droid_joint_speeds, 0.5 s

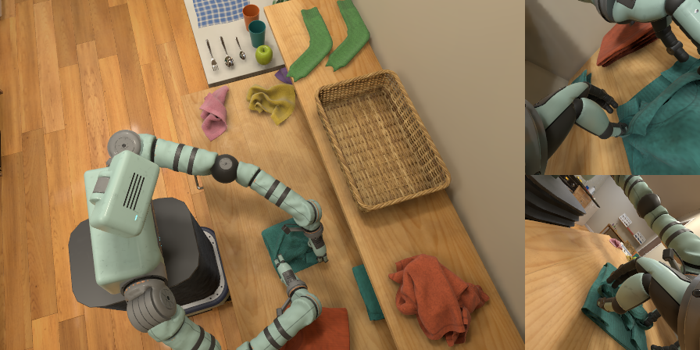R joints 32 47 -11 97 138 -102 -37, 453 -203 837, -4 37 -93, -10 92 37, 31, tips 13 18 104, 18 61 106, 3 61 105. L joints 98 -1 -77 29 123 -57 -20, 583 -189 836, 0 1 -100, -25 97 1, 31, tips 13 -18 105, 18 -61 105, 3 -61 105. Torso joints 185. Base. Camera 384 -383 2130, 7 37 -93, 96 -28 -4

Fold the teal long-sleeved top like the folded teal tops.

[0.00, 0.01, 0.03, -0.01, 0.03, -0.04, 0.02, 0.62, 0.000, 0.000, 0.000, 0.000, 0.000, 0.000, 0.000, 0.000, 0.000, 0.01, -0.03, -0.01, -0.02, -0.02, 0.03, 0.05, 0.62, 0.000, 0.000, 0.000, 0.000, 0.000, 0.000, 0.000, 0.000, 0.000, 0.000, 0.000, 0.000, 0.000]
